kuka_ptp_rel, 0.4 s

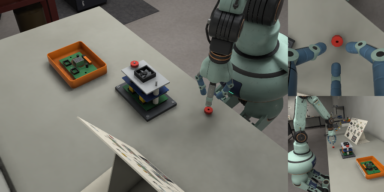R joints -28 2 137 -10 32 -66, 253 143 72, 1 0 -100, -21 98 -1, 38, tips 0 -27 146, 24 13 146, -24 14 147. Torso joints 212. Base. Camera 751 629 732, -34 -63 -70, -88 48 0

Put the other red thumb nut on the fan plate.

PTP_REL {A1 -0.11, A2 2.13, A3 0.77, A4 -0.59, A5 -2.95, A6 -3.66}
GRIP(38.9)
